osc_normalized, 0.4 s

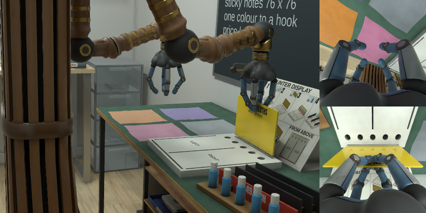R 689 -63 183, 0 -1 -100, 73 69 0, 5, tips 0 -11 178, 11 -1 177, -2 13 178, -13 1 178. L 470 331 178, 0 0 -100, 97 -26 0, 60, tips 0 40 179, 40 0 179, 0 -40 179, -40 0 179. Base. Camera -239 -1459 548, 35 91 -23, 94 -35 4

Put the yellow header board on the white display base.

[-0.012, -0.004, -0.041, -0.019, -0.013, -0.013, 1.00, 0.000, 0.000, 0.000, 0.000, 0.006, 0.006, 0.007, 0.000, 0.000, 0.000, 0.000, 0.000, 0.000, 0.000, 0.000, 0.000, 0.000, 0.000, 0.38, 0.000, 0.000, 0.000, 0.000, 0.000, 0.000, 0.000, 0.000, 0.000, 0.000, 0.000, 0.000, 0.000, 0.000, 0.000]
